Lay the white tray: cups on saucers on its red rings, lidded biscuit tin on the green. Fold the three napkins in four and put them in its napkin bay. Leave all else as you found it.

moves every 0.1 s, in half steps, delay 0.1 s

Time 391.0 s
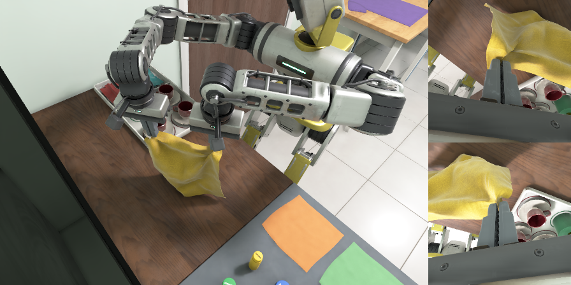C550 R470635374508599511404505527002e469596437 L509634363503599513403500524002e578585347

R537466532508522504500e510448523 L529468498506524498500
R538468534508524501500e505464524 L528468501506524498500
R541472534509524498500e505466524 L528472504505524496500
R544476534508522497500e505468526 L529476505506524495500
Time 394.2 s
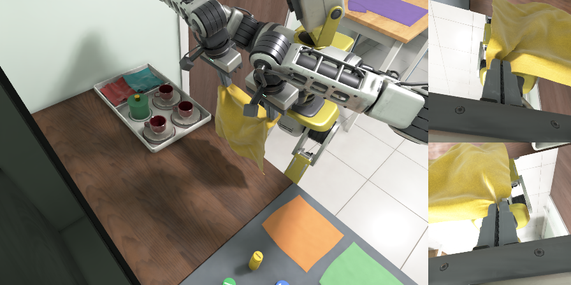C550 R516622410525594523433500574002e469578462 L544622379525594523433500574002e596581340

hold
hold
hold
Le502492503
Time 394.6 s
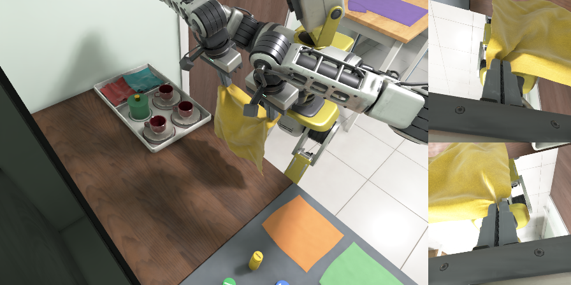C550 R516622410525594523433500574002e469578462 L544622379525594523433500574002e596581340

Le506482508
Le509476511
R500502500 L500502500e508474514
R496520498 L498520497502500499500e502490506
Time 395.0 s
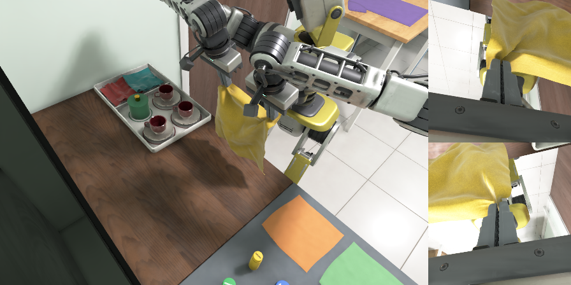C550 R516622410525594523433500574002e469577462 L544622379525594523433500574002e597578341

R494538495503500498500 L496538495503500498500
R491546492 L493546490503500498500
R490544490502500496500 L490544490503500498500
R487542490504502495500 L487542487504500495500
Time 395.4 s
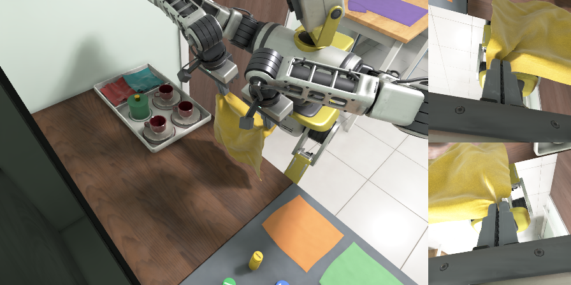C550 R515630409527593524433500574002e468581460 L543630378527593525433500574002e596579341

R483540485504502495500 L483540485504500495500
R479538483505500496500 L479538483504500495500
R478536481505500496500 L478536481504500495500
R476534478504500495500 L476534478505500496500
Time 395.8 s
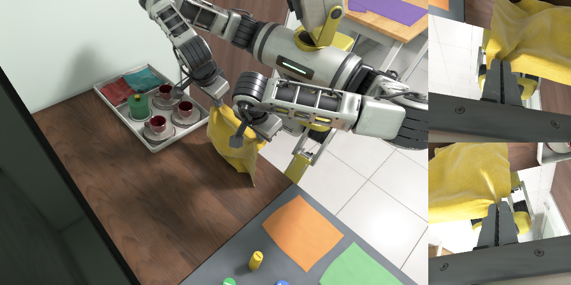C550 R511639406530591527433500574002e466586457 L539639374531591527433501574002e592585339

R473532475505500494500 L473532475505500496500e474522502
R472532476505500494500 L473532475505500494500e474520505
R472530476504500495500 L473530478504500495500
R473528475503500498500 L472530476504500495500
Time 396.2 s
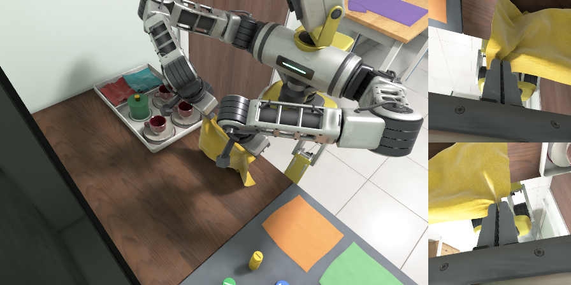C550 R505646400535589531433500574002e465591453 L533646369534589531433500574002e586590340

R473528475505500496500 L473528475505500496500
R472528476504500495500 L473528475505500496500
R471528475502500496500 L471526475502500496500
R471526475503500498500 L471526475502500496500
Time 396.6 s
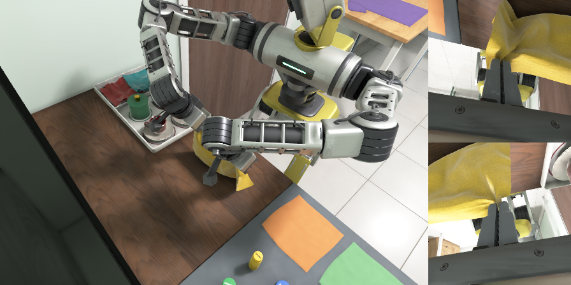C550 R499652395538586533433501574002e465596448 L527652364537586534433500574002e579597341

R471524475503500498500 L471524472503500498500
R469520473 L469522473
R468518472502500499500e511510471 L467520473
R468518472 L468518472499502498500
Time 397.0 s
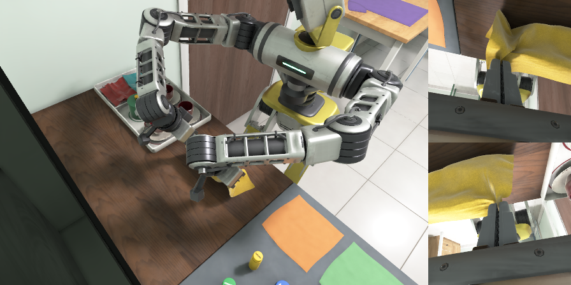C550 R492657389539585535433500574002e466600442 L521657358539585536432500574002e572603345

R470516470 L468516472
R476512478 L475512477500500500500
R483508485 L483508485
R486504488 L491510489500500497500e474510532
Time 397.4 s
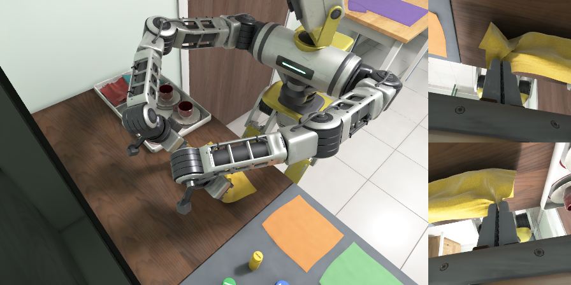C550 R486660383539585536433500574002e468603436 L515660352540585536433500574002e563609352

R487504490 L494514489502498496500e468510540
R487506490 L489504489498498501500e466508544
R491504492e506502491 L486494491496502505500e476504534
L489490496
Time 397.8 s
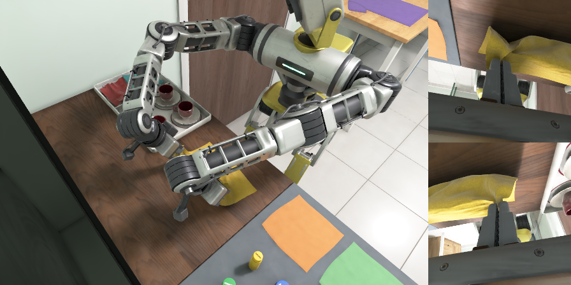C550 R484662381539585536433500574002e469605433 L513662350540584536432501574002e556612360

R500498500498500501500 L499496498498500501500
hold
R499500498
L500500500
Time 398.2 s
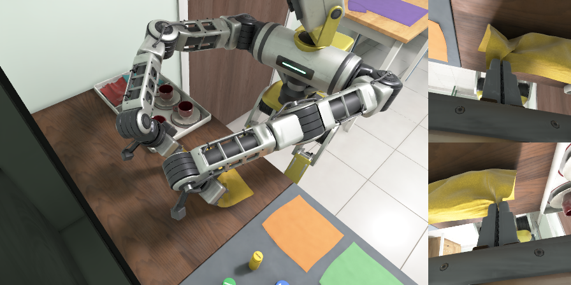C550 R484661381539585535433500574002e470604433 L512661349539585535433500574002e555611362

hold
hold
hold
R509504506497502502500 L506506501497502502500
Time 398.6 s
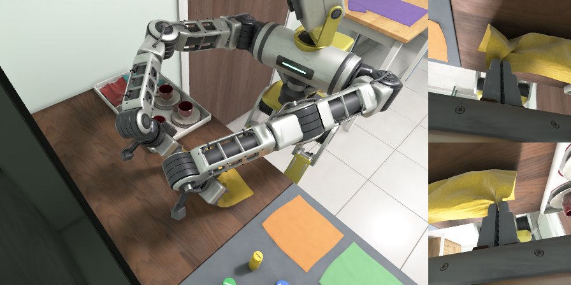C550 R483661381539585535433500574002e470604432 L512661349539585535433500574002e555611362

R517508512495502506500 L513510507495502506500
R519508515493504508500 L517508512493502508500e544440456
R522510516492504509500 L520510513493504510500e547452459
R527514519488504514500 L524512515488506514500e554450459
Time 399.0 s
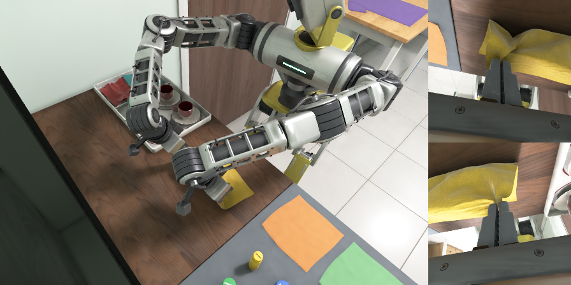C550 R487663383536588531435500576002e468603437 L515663351536588531434501575002e561601356

R534514524486506518500 L529512518485506517500e558452461
R535514526486506518500 L530514523486504518500e558464463
R531518524486504518500 L529518521488504517500e554476466
R530520523487504515500 L529520518488504517500e550484470
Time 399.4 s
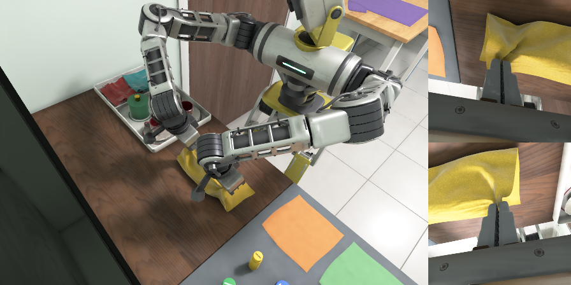C550 R494666388525595520437500578002e465599445 L520666355525595520437501577002e574592347

R530522523487504515500 L527522519486504518500e545486476
R529524521488502517500 L526524518488504517500
R526526518488502517500 L525528516489502516500
R522530516488502517500 L522530516487502515500
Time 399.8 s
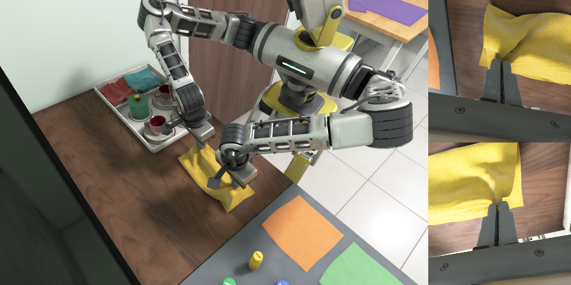C550 R500671393512599510439500579002e464596450 L526671359513599510439500579002e583588342

R521532517488502514500 L521532517488502514500
R519534515491500512500 L518534514491500512500
R517534512493500508500 L519536511494500509500
R516536511495500506500 L516536511495500506500e503516490
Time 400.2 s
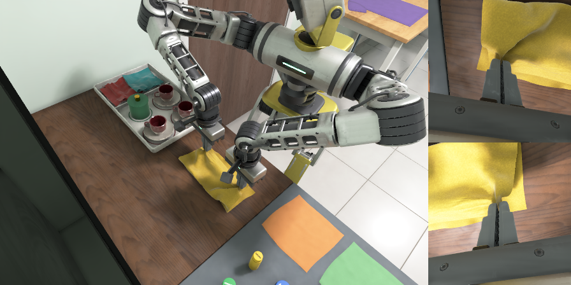C550 R505678397502600502440500580002e464595450 L530678362503600501439500579002e587586341

R510528507 L510528507498500504500e503520488
R504514502 L505514504e501510494
Le500502500
L500500500
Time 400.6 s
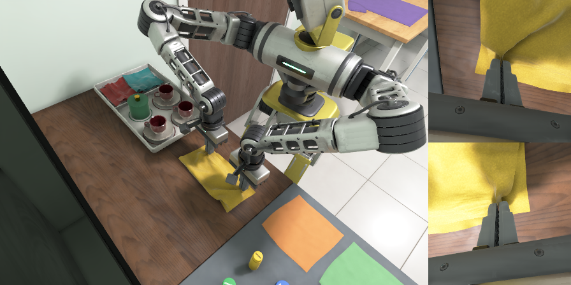C550 R507683398500600500440500580002e464597447 L532683364500600500439500580002e588588340

hold
R502502503 L504502502
R506506508 L512506506
R506510508e504494495 L514510505
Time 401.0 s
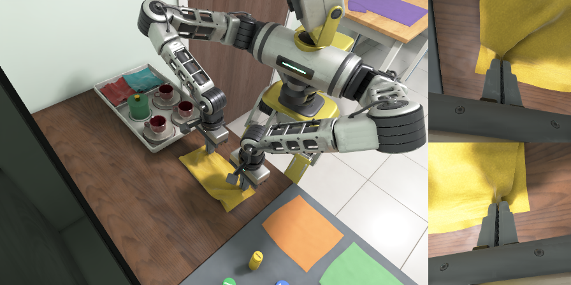C550 R507684398500600500440500580002e464597448 L533684364500600500439500580002e588588340

R504512502e502498493 L508512501
R503512498 L503512500
R503514498 L502512499e500518493
R500510500500500500506 L500510497500500500506e502514493
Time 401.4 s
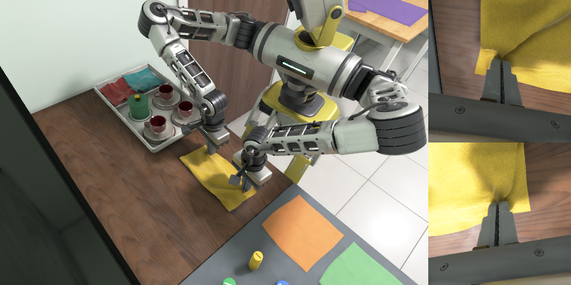C550 R508686399500600500440500580002e464597446 L535686365500600500439500580002e588589339

R497508502 L502506496e502508496
R496506505500500500507 L504506495499500498505e503502498
R495506506 L504506495
R493506508501500502506 L504506495500500500506
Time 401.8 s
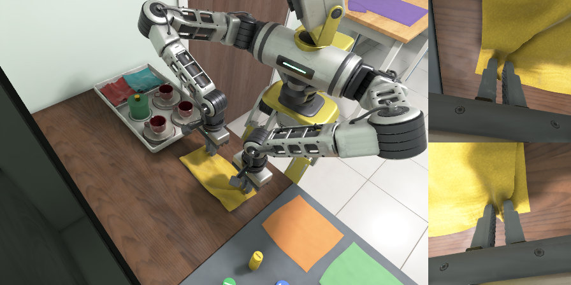C550 R508686399500600499440501580013e464598446 L535686364500600500439500580009e589591338

R493506508 L505506494500500500500
R496506508500500500507 L505506494499500498505
R494506509 L505506494
R494506509503500500507 L505506494500500500505
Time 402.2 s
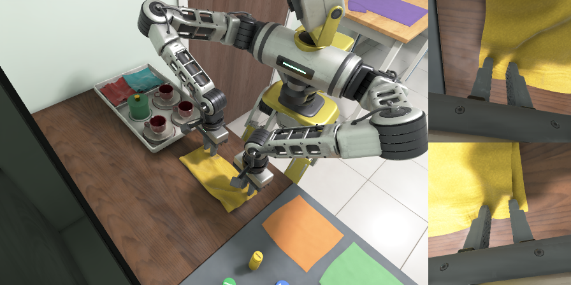C550 R507686400500600499440501580025e464598448 L535686363500600500439500580019e589591338

R493508508503500500500 L505506494
R495500506 L505498496
R496486505 L503484498
R498472501 L502470499
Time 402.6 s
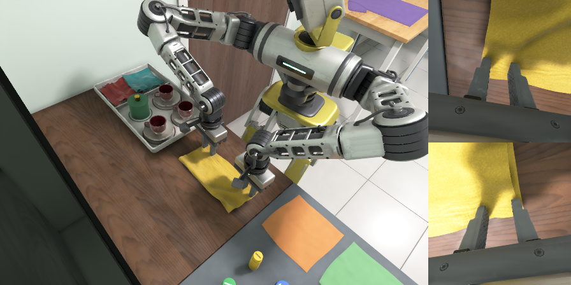C550 R506686401500600500440500580032e463598449 L536686362500600500439500579024e591591337

R500464500 L500464500
R500472500 L500472500
hold
R500496500
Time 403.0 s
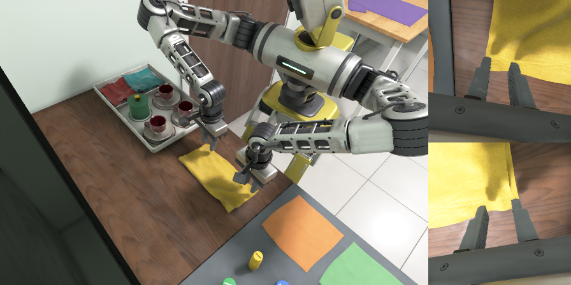C550 R506680402500600500440500580032e463595452 L536679362500600500439500579024e593588338

hold
R500500500
R501498494500500500503 L500496497500508503500
R502494486 L501490494500520507500
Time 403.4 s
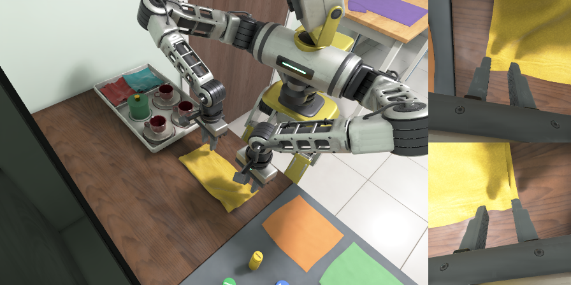C550 R506679401500600500440500580032e463595452 L536679362500600500440500580024e593587338

R506492478500498500504 L504486492500528510500
R507492472 L506486491501530512500
R507492470500498500500 L503486490501530512500e531500491
R509494466500496500500 L503486490501532512500e534498492
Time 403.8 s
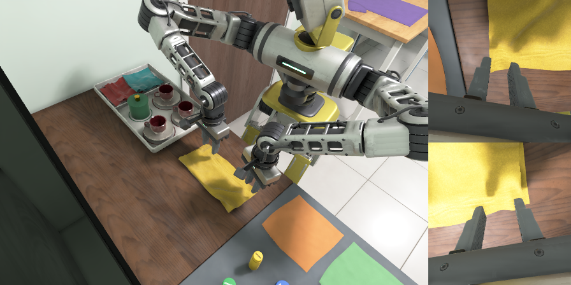C550 R507678396500600500439500579039e465594448 L537676360492600501458495591024e599588336

R509498463500496500506 L504486492501532512500
R511500461 L506486491501530512500
R512502463500498500503e514496469 L503486490500530510500
R510504464 L503486490500530510500
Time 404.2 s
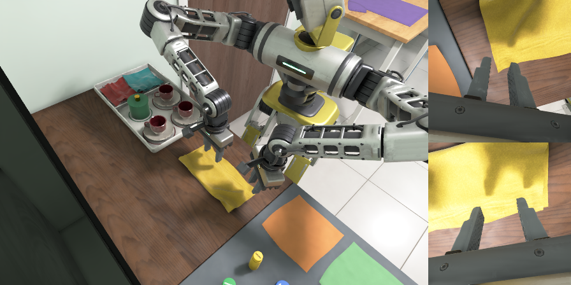C550 R509677388500600500437500578048e467595441 L538673358484599505481492598024e607588334

R510506464498498501503 L503486490501532512500
R511508469 L503488490501532512500
R511508471500496500503 L503488490501530512497
R509506476 L501486489501530512500
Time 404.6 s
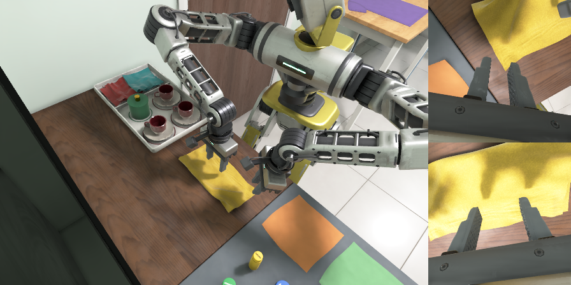C550 R512679381500600500436500577054e471595434 L539670356477597510505491599024e615591332

R507508482 L500486487501530512500
R503512490 L501488489501530512500
R502516496 L501490489501532512500e523512497
R500516497 L500490487501532512500
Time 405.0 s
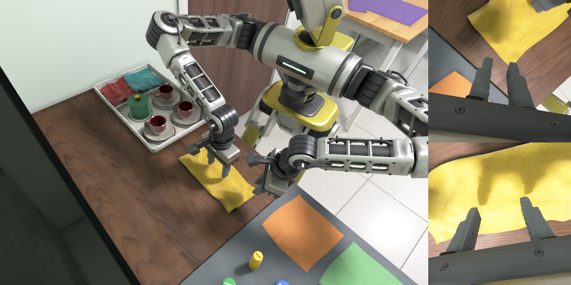C550 R513681378500600500435500576054e473597431 L539668354472594517529492595021e622595330

R502516499 L498490484501530512500
R502518499 L499492486501530512500
R502516499 L498492484499532511500
R500514500 L495494486499532511500
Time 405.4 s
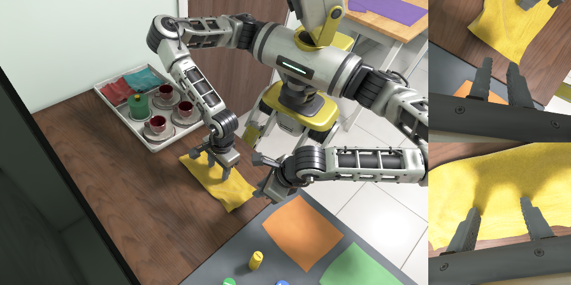C550 R513684377500600500435500576054e473599429 L539665351468592525551494586021e626599330

R500512500 L495496486501530512500
R500512500 L493498485501530512500
R500508500 L494500489502524509500
L496500495501512504500
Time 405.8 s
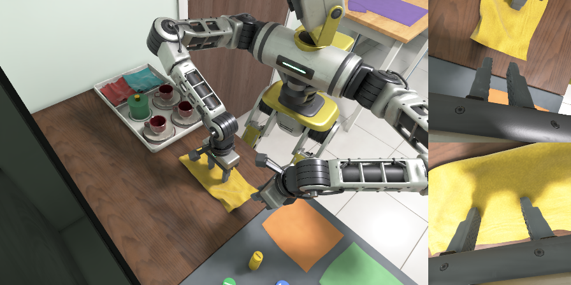C550 R513686377500600500435500576054e473601429 L538664348467589532569499572021e627603329

hold
hold
R500508500500500500492
hold
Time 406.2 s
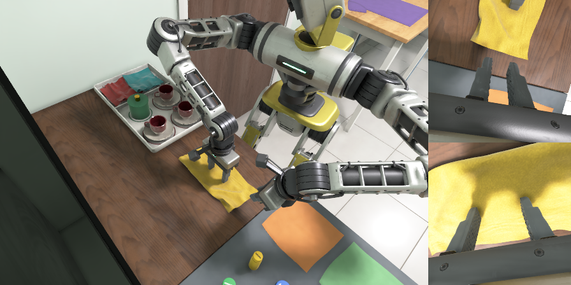C550 R513686377500600500435500576049e473601429 L537665347467588534572500570021e627604329

hold
hold
R500508500500500500494
hold
R500508500502500499494
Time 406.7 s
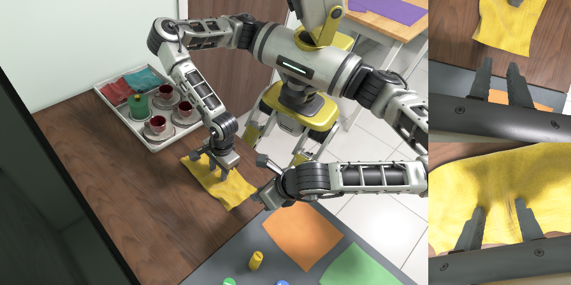C550 R513686377499600499435500576040e473601429 L537664347467588533572500570021e627604329

R502508499
R503508500500500500494
hold
R501508502500500500494
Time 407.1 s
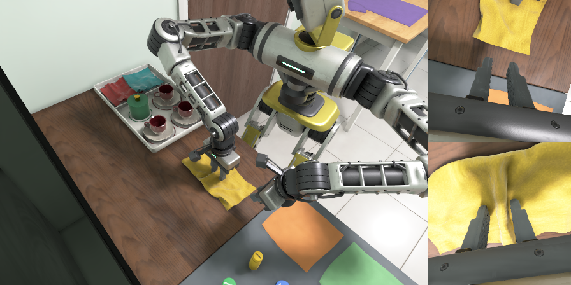C550 R514686377500600499435500576029e473601428 L537664347467588533571500570021e627604329

R502508499
R502508499502500499493
hold
R501508502500500500494
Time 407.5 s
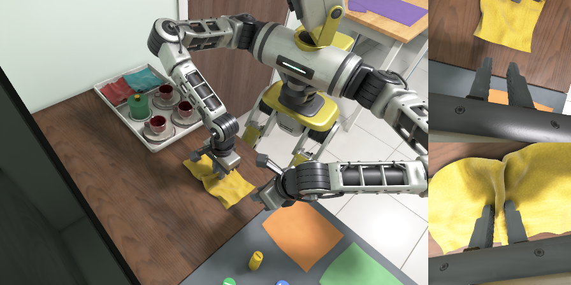C550 R514686376500600500435500576016e474601428 L537664347467588533571500570021e627604329

hold
R502508499500500500494
R502508499502498499494
R502508499
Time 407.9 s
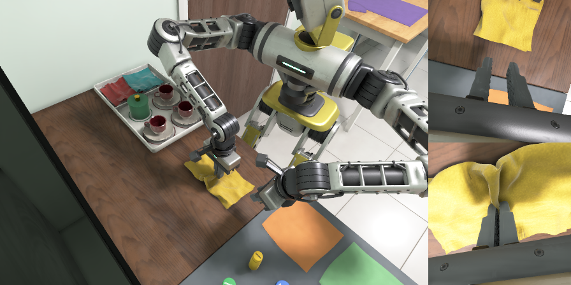C550 R514686376499600500435500576003e474601428 L537664347467588533572500570021e627604329

R502508499500500500500
hold
hold
R501496502
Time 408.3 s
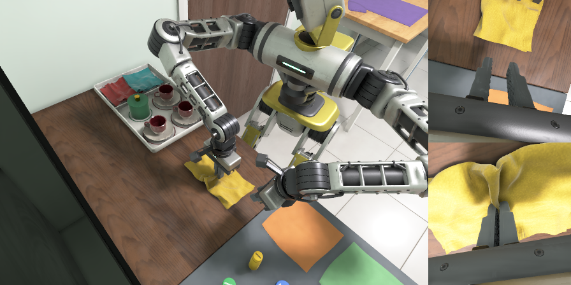C550 R514686376499600500435500576003e474601428 L537664347467588533572500570021e627604329

R501486502
R500476500e500480507
R500474500
R500474500
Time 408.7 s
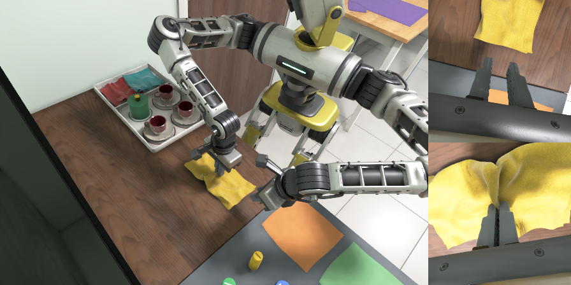C550 R514683376500600500435500576003e474599428 L537665347467588534572500570021e627604329

R500474500
R500474500
R500476500
R500486500
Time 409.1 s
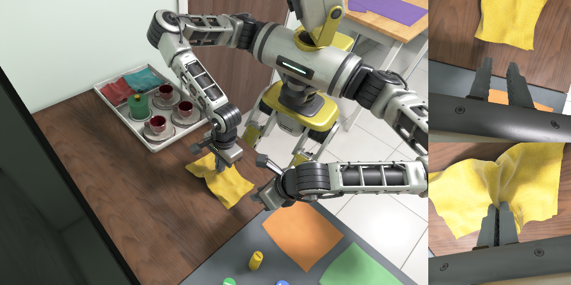C550 R514677376500600500435500576003e474596430 L537664347467588534572500570021e627604329

hold
hold
R498480501500504500500
R497458500500506500500
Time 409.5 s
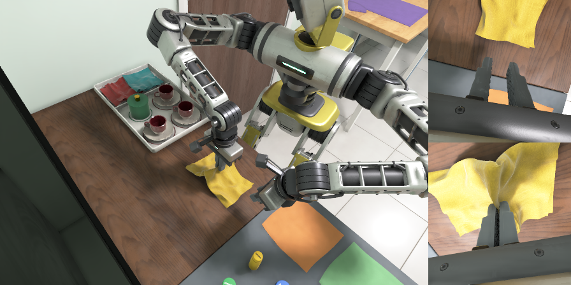C550 R514676376500600500435500576003e474595430 L537665347467588534571500570021e627604329

R497450500500508500500
R496452501500508500500
R496452501500508500500e502472516
R497454502500508500500e504472515
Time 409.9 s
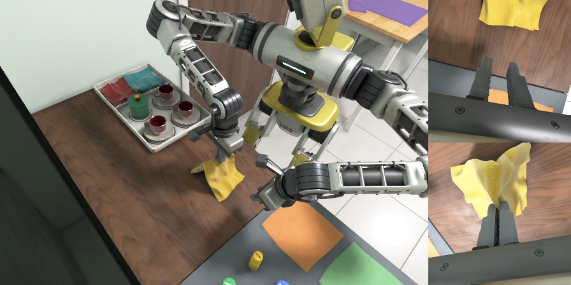C550 R514665376500600500440500580003e474591433 L537665347467588534572500570021e627604329

R497454502500508500500e503476513
R496452501502508499500e503480513
R496452501502508499500
R496456501500506500500
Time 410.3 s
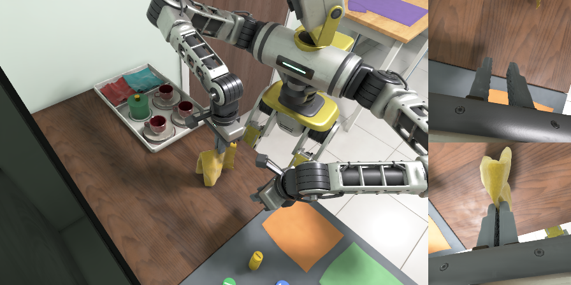C550 R513654377500600500445500583003e474585436 L537665347467588534572500570021e627604329

R497472500500504500500
hold
hold
hold
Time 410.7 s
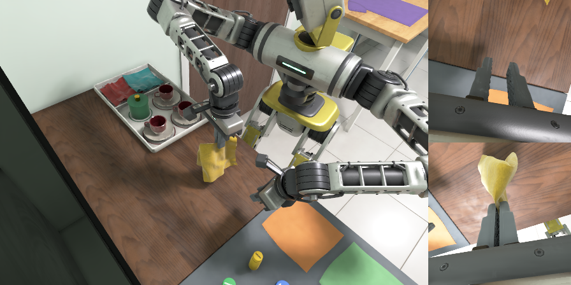C550 R512649377500600500447500585003e475583438 L537665347467588534572500570021e627604329

hold
hold
hold
hold
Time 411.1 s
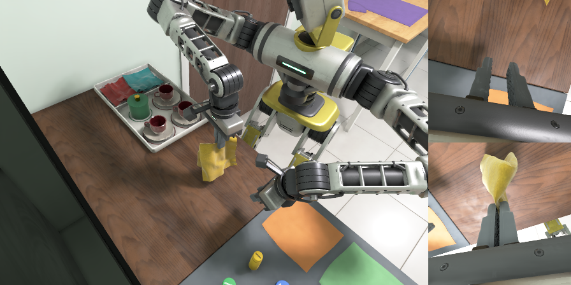C550 R512650377500600500447500585003e475583437 L537665347467588534572500570021e627604329

hold
hold
hold
hold
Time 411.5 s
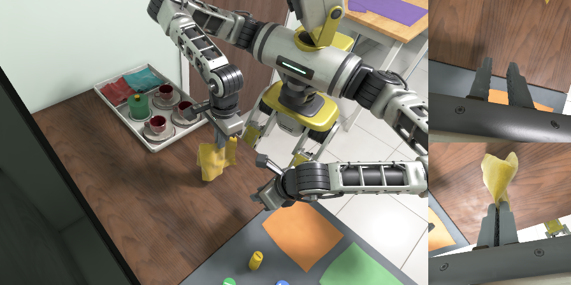C550 R512650377500600500447500585003e475583437 L537665347467588534572500570021e627604329

hold
hold
hold
hold
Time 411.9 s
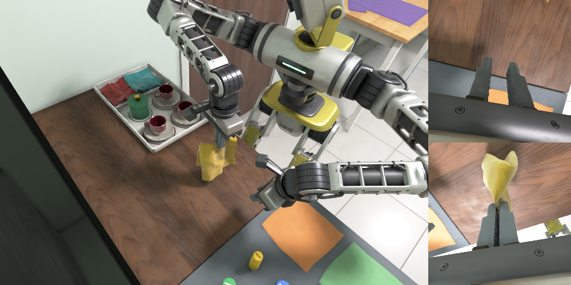C550 R512650377500600500447500585003e475583437 L537665347467588534572500570021e627604329

hold
hold
hold
hold
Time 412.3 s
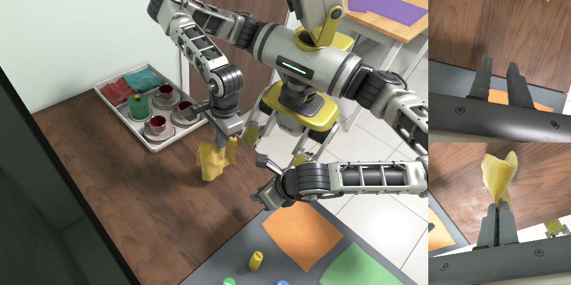C550 R512650377500600500447500585003e475583437 L537665347467588534572500570021e627604329

hold
hold
hold
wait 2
R494490505498504501500
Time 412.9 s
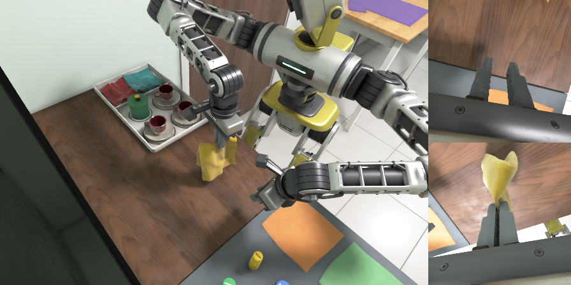C550 R512650377500600500447500585003e475583437 L537665347467588534572500570021e627604329

R487480513498508501500
R482476516497508500500
R478476517497510500500
R473474521498512501500
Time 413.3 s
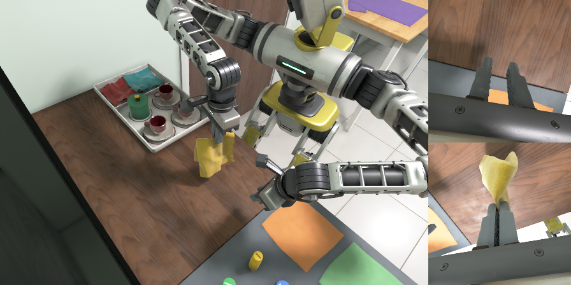C550 R510646379500600499450501587003e473582441 L537665347467588534572500570021e627604329

R470472523498512501500
R465472524497512500500
R459472526497514500500e490490546
R456474528498516501500
